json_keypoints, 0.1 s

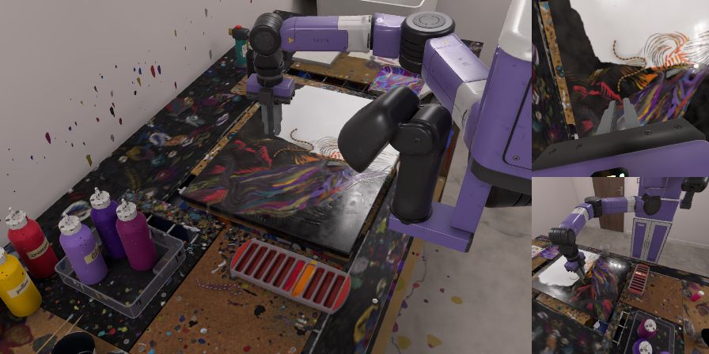R 861 -256 135, -1 1 -100, -99 -14 0, 15. Camera 376 634 880, 37 -64 -67, -89 -46 -5
{"arm": {"points": [861.6, -257.2, 254.9, 878.3, -253.8, 134.8, 843.6, -258.7, 135.0]}}

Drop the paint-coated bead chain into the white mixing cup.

{"arm": {"points": [867.9, -271.0, 212.4, 885.6, -269.7, 92.4, 850.6, -271.5, 92.3]}}
